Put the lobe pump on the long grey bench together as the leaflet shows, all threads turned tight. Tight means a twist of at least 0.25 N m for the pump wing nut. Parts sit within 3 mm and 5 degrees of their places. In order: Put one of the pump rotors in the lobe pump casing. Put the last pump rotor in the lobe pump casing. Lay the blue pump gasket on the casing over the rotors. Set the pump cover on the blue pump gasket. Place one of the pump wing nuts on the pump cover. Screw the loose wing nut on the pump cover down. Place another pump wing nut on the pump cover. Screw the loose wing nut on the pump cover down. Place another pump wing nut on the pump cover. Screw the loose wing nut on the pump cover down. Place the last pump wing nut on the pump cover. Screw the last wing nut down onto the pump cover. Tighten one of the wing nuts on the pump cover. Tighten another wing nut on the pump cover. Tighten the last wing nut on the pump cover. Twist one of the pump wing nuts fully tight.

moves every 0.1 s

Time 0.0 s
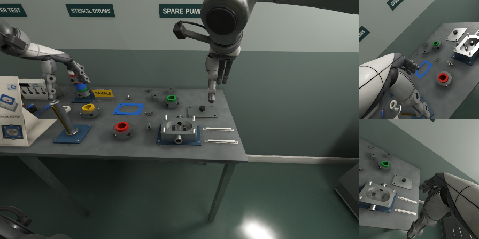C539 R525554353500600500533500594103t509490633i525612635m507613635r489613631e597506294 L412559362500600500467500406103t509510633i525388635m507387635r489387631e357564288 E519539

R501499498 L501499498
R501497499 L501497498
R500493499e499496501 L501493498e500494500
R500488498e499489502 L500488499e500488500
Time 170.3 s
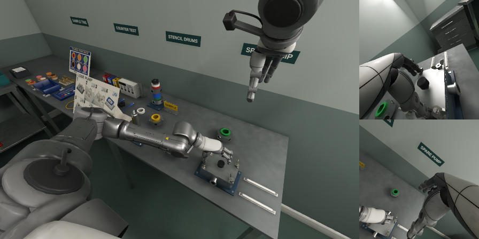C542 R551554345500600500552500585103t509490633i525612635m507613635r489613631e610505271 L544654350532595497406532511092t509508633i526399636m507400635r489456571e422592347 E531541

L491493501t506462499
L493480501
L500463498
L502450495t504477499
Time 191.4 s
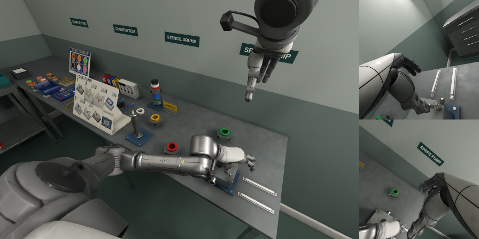C542 R550554346500600500552500585103t509490633i525612635m507613635r489613631e607505273 L562647335535594502407535492082t511498634i526399636m507400635r489456571e435623331 E531541

Le513534464
Le513528468
hold
L500499499501500500500
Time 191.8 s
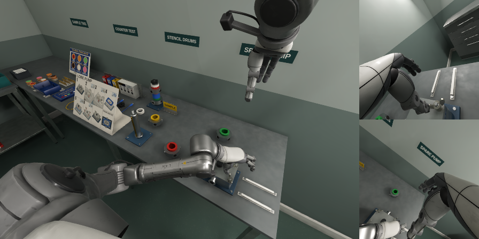C542 R550554346500600500552500585103t509490633i525612635m507613635r489613631e607505273 L562647335535594503407535492082t511498634i526399636m507400635r489456571e438634319 E531541

hold
hold
L500500498
L501507498
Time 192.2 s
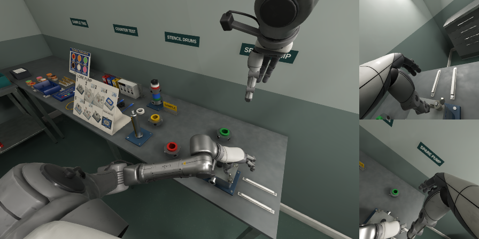C542 R550554346500600500552500585103t509490633i525612635m507613635r489613631e607505273 L562647335535594503407535492082t511498634i526399636m507400635r489456571e438634319 E531541

L501514499
L500516499
L500514499
L502508501
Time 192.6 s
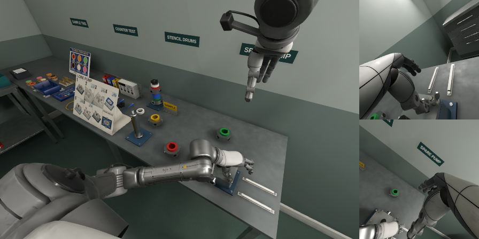C542 R550554346500600500552500585103t509490633i525612635m507613635r489613631e607505273 L562654335535594503407535492082t511498634i526399636m507400635r489456571e438635316 E531541

L506503503
L508501503
L509500502
L509499500
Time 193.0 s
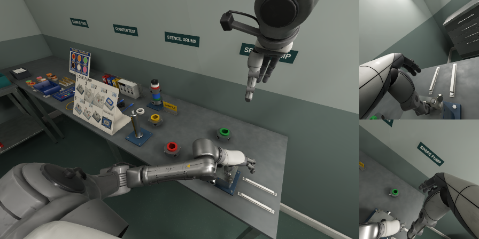C542 R550554346500600500552500585103t509490633i525612635m507613635r489613631e607505273 L565654337535594503407535492085t510501634i526399636m507400635r489456571e440635317 E531541

L509499499
L507499498
Lt501494501
Lt501492501
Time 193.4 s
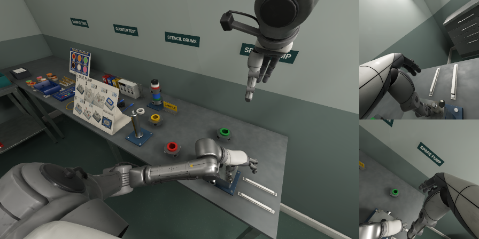C542 R550554346500600500552500585103t509490633i525612635m507613635r489613631e608505273 L567654337535594503407535492088t510504633i526399636m507400635r489456571e443635318 E531541

Lt501491501
L502499498500501499500t502489501
L503499495500507499500t502489501
L505499492500514499500t502488501
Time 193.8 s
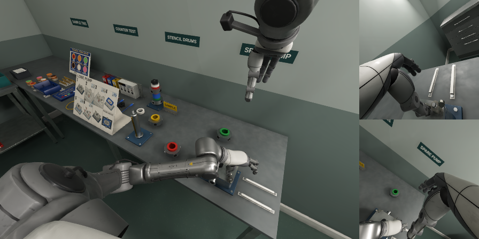C542 R550554346500600500552500585103t509490633i525612635m507613635r489613631e608505273 L568654336535594501406535498087t510503633i526399636m507400635r489456571e443634320 E531541

L506499490500518499500t502488501
L506499489500518499500t502487501e503475531
L505499488499518499500t502486501e505474529
L506499488499518499500t502485501e508472529
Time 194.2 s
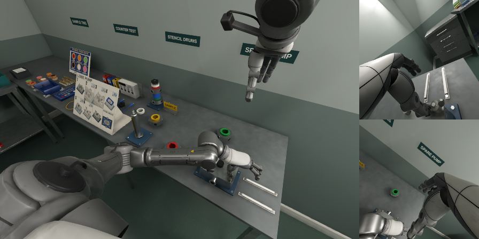C542 R550554346500600500552500585103t509490633i525612635m507613635r489613631e608505272 L568654332533594493409534523088t510504633i526399636m507400635r489456571e443623332 E531541

L506499488499519499500t503483501e511471528
L506499487499519499500t503482501
L506500487499519499500t503480501
L506499487498517499500t503479501
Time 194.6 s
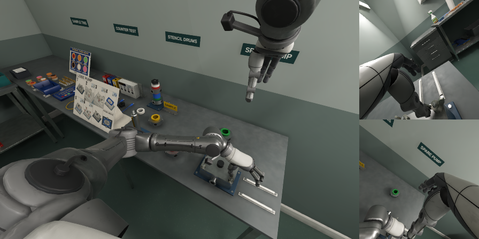C542 R550554346500600500552500585103t509490633i525612635m507613635r489613631e609505272 L569654329530594486416533543089t510505633i526399636m507400635r489456571e447612342 E531541

L506499489498511498500t504477501
Lt504476501
Lt504474501
Lt504473500
L506499494t505471500
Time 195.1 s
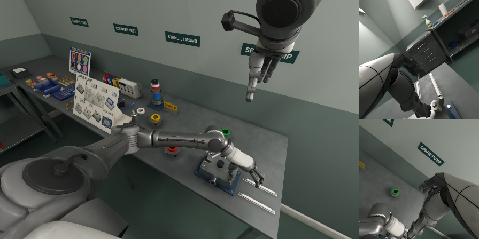C542 R550554345500600500552500585103t509490633i525612635m507613635r489613631e609505272 L568654328528594483420533550089t510506633i526399636m507400635r489456571e449609344 E531541

L500498499t505470500
L495495503t505470499
L496481502t505473499
L499463499
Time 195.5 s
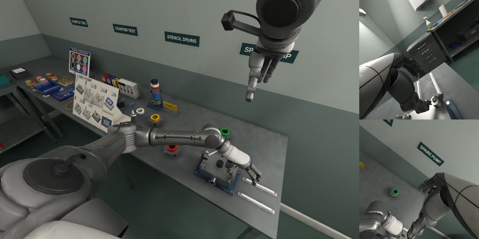C542 R550554345500600500552500585103t509490633i525612635m507613635r489613631e608505272 L565652330529594482421534550078t511494633i526399636m507400635r489456571e445608345 E531541

L501450496
L500446497t499508501
L500443500500498500500t497520502
L500447502500494500500t497520501
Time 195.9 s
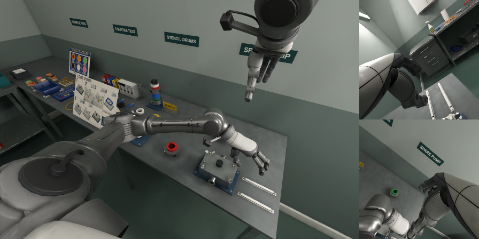C542 R550554346500600500552500585103t509490633i525612635m507613635r489613631e607505273 L565630331530594482421535550071t512487634i526399636m507400635r489456571e444598351 E531541

L501463504499488500500t498512500
L502482505499483500500
L502497506500481500500
L502506506500481500500
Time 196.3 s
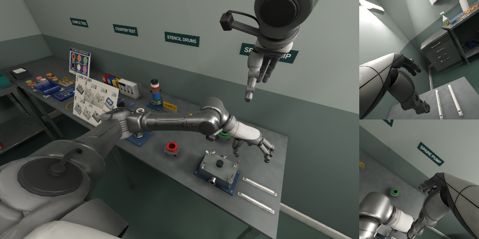C542 R550554346500600500552500585103t509490633i525612635m507613635r489613631e607505273 L566620334533594488411535531082t511499634i526399636m507400635r489456571e442598351 E531541

L503511506500481499500
L503512506501480499500
L502512506501480500500
L502511506501480500500
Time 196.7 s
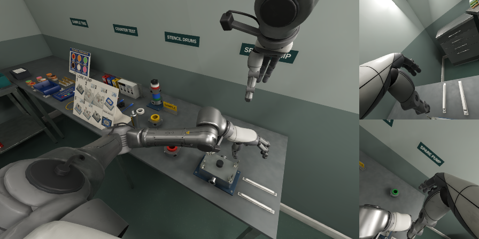C542 R550554346500600500552500585103t509490633i525612635m507613635r489613631e607505273 L567624337535594498407535504083t510499634i526399636m507400635r489456571e442611343 E531541

L503512506501481500500
L503512506501480500500
L503512506501480500500
L503512506501480500500
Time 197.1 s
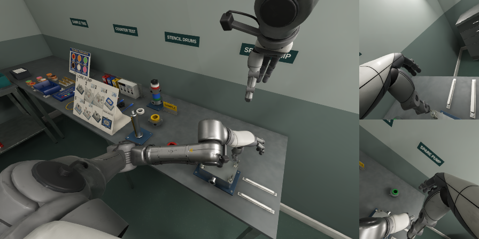C542 R550554346500600500552500585103t509490633i525612635m507613635r489613631e607505273 L568629341535593508409536478083t510499634i526399636m507400635r489456571e446624332 E531541

L503512506501480501500
L503512506501481501500
L503512506501481500500
L503512506501480500500
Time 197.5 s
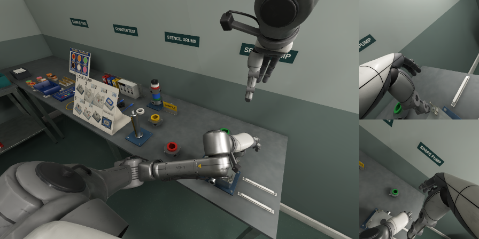C542 R550554346500600500552500585103t509490633i525612635m507613635r489613631e607505273 L569634345531593517419536453083t510499634i526399636m507400635r489456571e453633321 E531541

L503513506500480501500
L504512506500480501500
L504512506501480501500e523509481
L503512506501480501500e522506485
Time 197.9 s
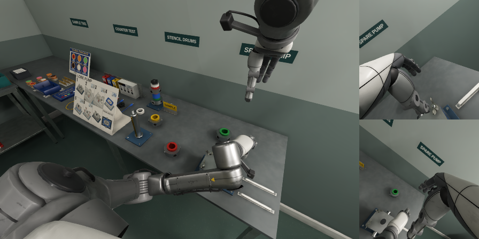C542 R550554346500600500552500585103t509490633i525612635m507613635r489613631e607505273 L570639349525594525436535432083t510499634i526399636m507400635r489456571e462639312 E531541

L503512507501481501500e519500496
L503511507501481501500e518493507
L503510507501481500500e518490511
L503510507500482500500e519491509
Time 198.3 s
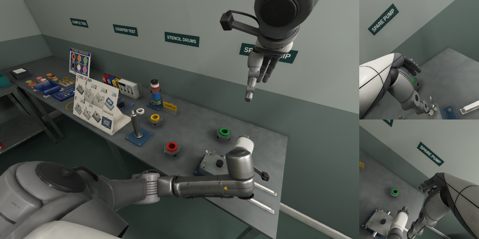C542 R550554346500600500552500585103t509490633i525612635m507613635r489613631e607505273 L571644353516594531458535417083t510499634i526399636m507400635r489456571e469637312 E531541

L502508506500485501500e517491508
L502506504500489501500e515494504
L501510501500494500500e508498499
L500515499500498500500e500502497
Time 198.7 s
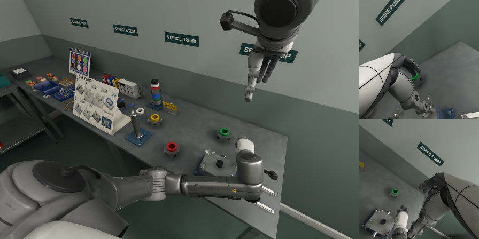C542 R550554346500600500552500585103t509490633i525612635m507613635r489613631e607505273 L571648355510594533472535411083t510499634i526399636m507400635r489456571e474635313 E531541

L499516499
L499514500
L499507499
L499502499
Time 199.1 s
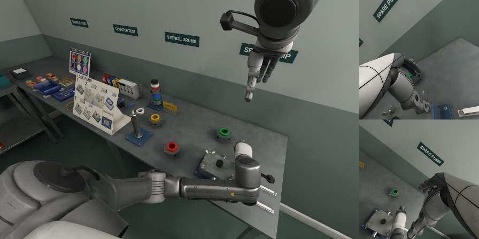C542 R550554346500600500552500585103t509490633i525612635m507613635r489613631e607505273 L571653355510594533472535410083t510499634i526399636m507400635r489456571e473636312 E531541

hold
hold
L496500500
L492500501
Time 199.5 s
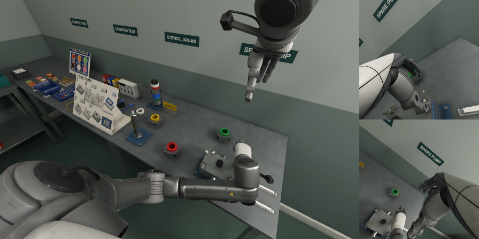C542 R550554346500600500552500585103t509490633i525612635m507613635r489613631e607505273 L570654355510594533472535411083t510499634i526399636m507400635r489456571e473636312 E531541

L491500503
L492500505
L493499506
L493499507
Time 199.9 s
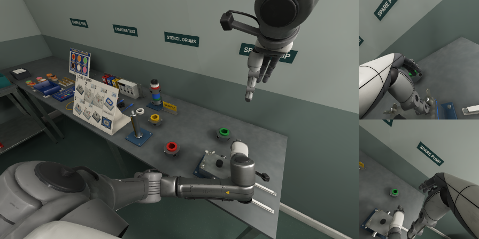C542 R550554346500600500552500585103t509490633i525612635m507613635r489613631e607505273 L568654357511594533473535410085t510501634i526399636m507400635r489456571e470637313 E531541

L493500507t500498500
hold
Lt501495500
L494500504501501501500t501494500
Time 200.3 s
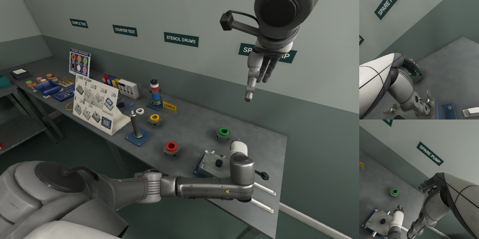C542 R550554346500600500552500585103t509490633i525612635m507613635r489613631e606505274 L568654358511594533474535410086t510502633i526399636m507400635r489456571e469637313 E531541

L494500505t501493501
L493500507
L492500510t501493501
L492500510t501491501
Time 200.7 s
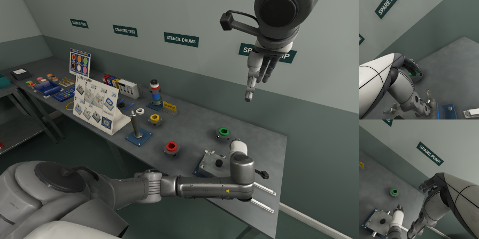C542 R550554346500600500552500585103t509490633i525612635m507613635r489613631e606505274 L567654359511594533475534410088t510504633i526399636m507400635r489456571e469637313 E531541

Lt502489501
Lt502487501
Lt502486501
L493500506t502485501
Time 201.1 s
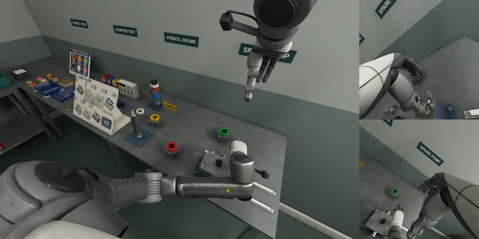C542 R549554346500600500552500585103t509490633i525612635m507613635r489613631e606505274 L567654359511594532475534409088t510504633i526399636m507400635r489456571e469637313 E531541

L497500500t502484501
L500496493e502497504
L501483494t502485501
L504470501500504501500
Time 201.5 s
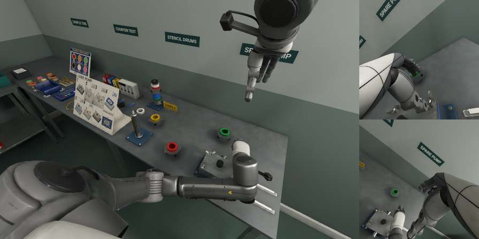C542 R550554346500600500552500585103t509490633i525612635m507613635r489613631e607505273 L569650356510594533474535410077t511493634i526399636m507400635r489456571e472636313 E531541

L513474515495507503500e514483522
L525486527491511505500t499504500e517470538
L530497535488512506500t498510500e520465539
L531503537488512506500e524466531
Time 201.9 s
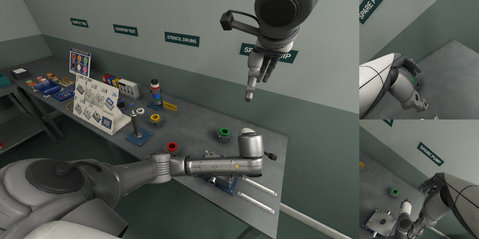C542 R550554346500600500552500585103t509490633i525612635m507613635r489613631e607505273 L579646368507598519459520411079t511495634i526399636m507400635r489456571e478626325 E531541

L531505535488512506500t499505499
L529504533488512505500
L524503527490510504500t500501500
L518502520493507502500t500501500
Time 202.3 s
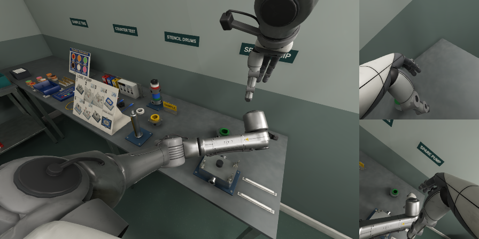C542 R550554345500600500552500585103t509490633i525612635m507613635r489613631e607505273 L590648380500600502444502417082t511498634i526399636m507400635r489456571e490613333 E531541

L510500511496504501500
hold
hold
hold
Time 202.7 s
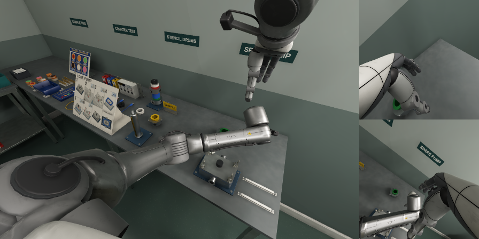C542 R549554345500600500552500585103t509490633i525612635m507613635r489613631e607505273 L592648382499600500442499418083t511499634i526399636m507400635r489456571e493609334 E531541

hold
hold
hold
hold
